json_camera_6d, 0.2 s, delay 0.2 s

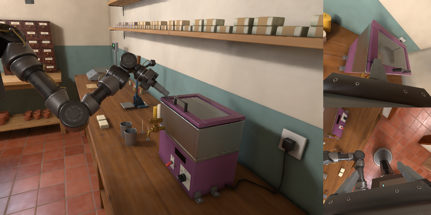R -349 -250 458, -3 93 36, -35 33 -88, 110. L 20 -62 902, 78 62 8, 25 -19 -95, 0. Camera 592, 3 -93 -36
{"right": {"position": [-0.349, -0.250, 0.458], "rotation": [0.937, 0.151, -0.316, -0.349, 0.327, -0.878], "gripper": 0.110}, "left": {"position": [0.020, -0.062, 0.902], "rotation": [0.568, -0.764, 0.306, 0.249, -0.194, -0.949], "gripper": 0.000}}

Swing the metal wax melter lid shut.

{"right": {"position": [-0.349, -0.250, 0.458], "rotation": [0.937, 0.150, -0.316, -0.349, 0.327, -0.878], "gripper": 0.110}, "left": {"position": [0.020, -0.055, 0.905], "rotation": [0.570, -0.762, 0.307, 0.251, -0.194, -0.948], "gripper": 0.000}}
